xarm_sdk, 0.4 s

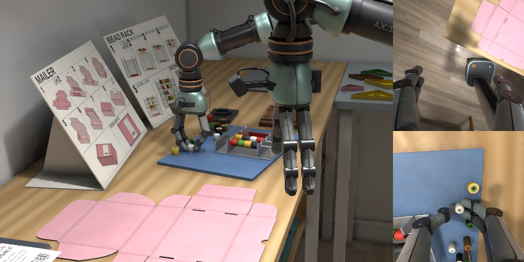R 481 -381 27, 1 0 -100, 84 -54 1, 9, tips 0 -14 146, 12 12 147, -12 12 148. L 396 363 262, 0 0 -100, 0 -100 0, 126, tips 0 75 145, 12 -74 147, -12 -74 147. Base. Camera 586 1206 599, -7 -95 -32, -100 8 -2
right.set_servo_cartesian([481.1, -380.5, 27.0, 179.7, -0.4, 57.1])
right.set_gripper_position(59)
right.move_thumb(0.0, -13.8, 146.3)
right.move_index(11.5, 12.3, 147.3)
right.move_middle(-11.5, 12.1, 147.6)
left.set_servo_cartesian([396.0, 363.2, 261.5, 179.9, 0.1, 0.0])
left.set_gripper_position(850)
left.move_thumb(0.0, 75.1, 145.4)
left.move_index(11.5, -74.1, 146.5)
left.move_middle(-11.5, -74.1, 146.5)
base.move(0.0, 0.0, 0.0)

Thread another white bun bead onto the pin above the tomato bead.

right.set_servo_cartesian([477.5, -385.9, 82.0, 179.7, -0.3, 54.2])
right.set_gripper_position(0)
right.move_thumb(0.0, -4.3, 141.3)
right.move_index(11.5, 5.8, 144.4)
right.move_middle(-11.5, 4.9, 144.5)
left.set_servo_cartesian([396.0, 363.2, 261.5, 180.0, 0.1, 0.0])
